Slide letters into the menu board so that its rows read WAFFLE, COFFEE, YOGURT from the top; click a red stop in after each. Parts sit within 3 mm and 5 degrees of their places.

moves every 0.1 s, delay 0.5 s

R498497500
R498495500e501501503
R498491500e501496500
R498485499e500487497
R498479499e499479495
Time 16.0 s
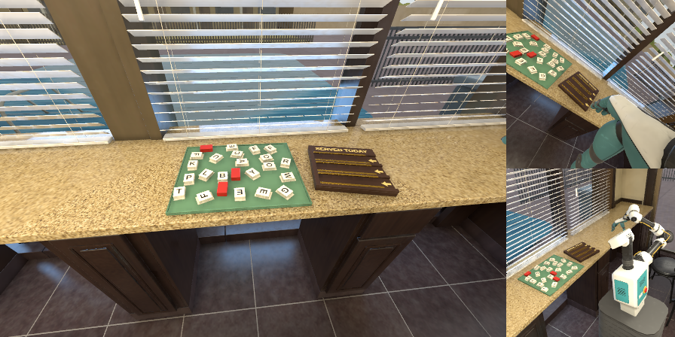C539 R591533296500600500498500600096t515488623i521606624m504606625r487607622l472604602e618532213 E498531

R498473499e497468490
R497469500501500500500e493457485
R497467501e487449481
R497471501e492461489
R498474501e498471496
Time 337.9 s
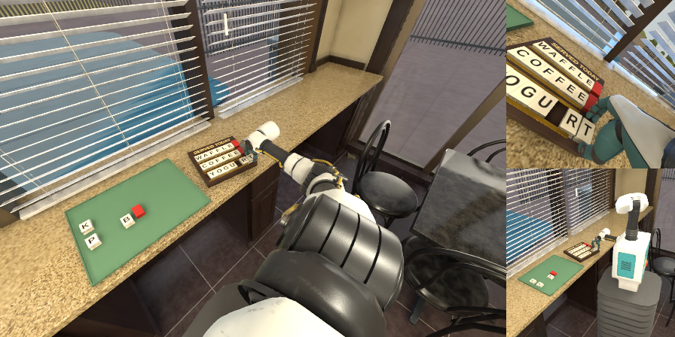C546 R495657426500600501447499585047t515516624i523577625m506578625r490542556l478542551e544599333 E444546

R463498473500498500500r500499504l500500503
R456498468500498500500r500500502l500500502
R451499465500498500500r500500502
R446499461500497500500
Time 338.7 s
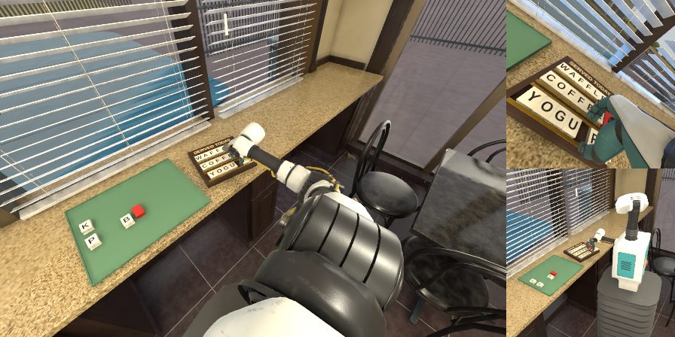C546 R475653412500600501444499583045t515517624i523577625m506577625r490540565l478540558e539607328 E444546

R434498453500496500500
R434498453500497500500
R436498454500497500500
R438498454499497500500
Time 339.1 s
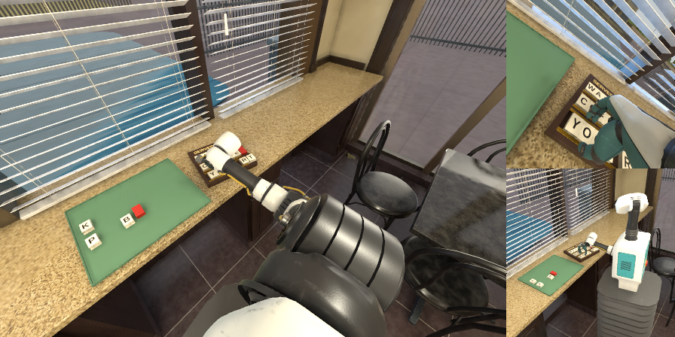C546 R451653396500600501441500581045t515517624i523577625m506577625r490540566l479540559e519620318 E444546

R441498457500497501500
R444498460500497501500
R448499462500497500500
R453500466500497500500
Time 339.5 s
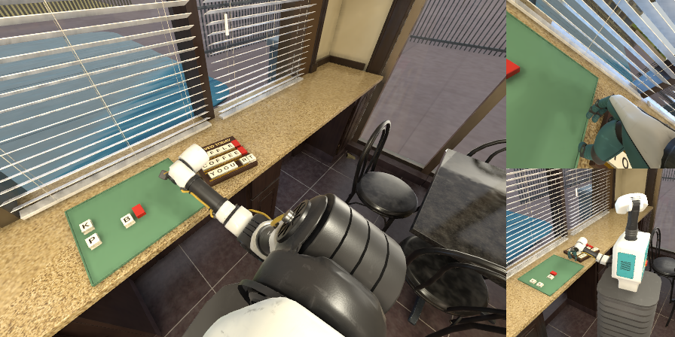C546 R426653379500600501438500578045t515517624i523577625m506577625r490540566l478539560e495625304 E444546

R459503469
R467504475
R474504480500499500500
R484504487
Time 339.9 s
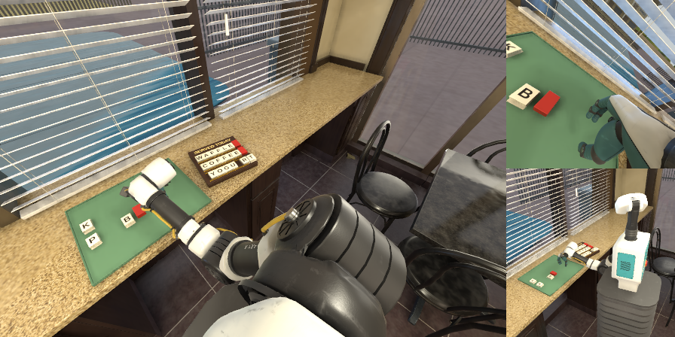C546 R404653364500600500435500576045t515517624i523577625m506577625r490540566l478539560e477621292 E444546

R491503492500499501500
R497501496
hold
R500498499500500500500
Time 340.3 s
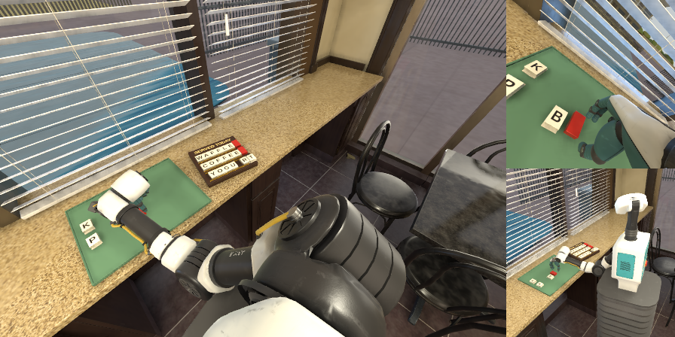C546 R390655354500600500433500574045t515517624i523577625m506577625r490540566l478539560e468617286 E444546

hold
hold
R500499501t500492500i500508500m500507500
R500498503
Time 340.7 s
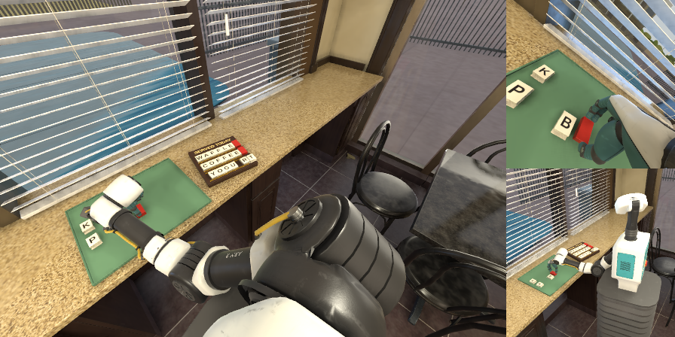C546 R387656352499600500432500574045t515517624i523577625m506577625r490540566l478539560e466616285 E444546

R499498504
R499498505m500502500
R499500503
R499501501
R500505499
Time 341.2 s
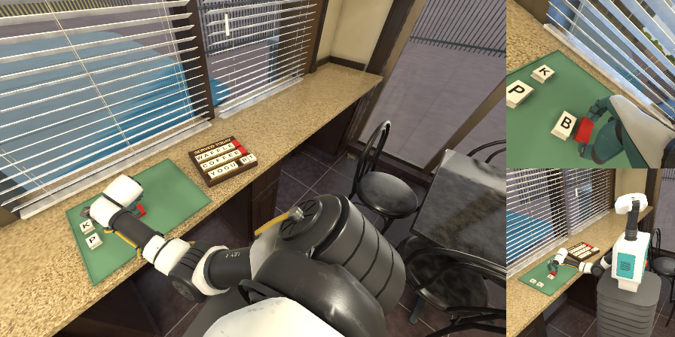C546 R387656353500600500432500574053t515513624i523581626m506581625r490540566l478539560e466616286 E444546

R500506499
R501508498
R501508498
R501507499
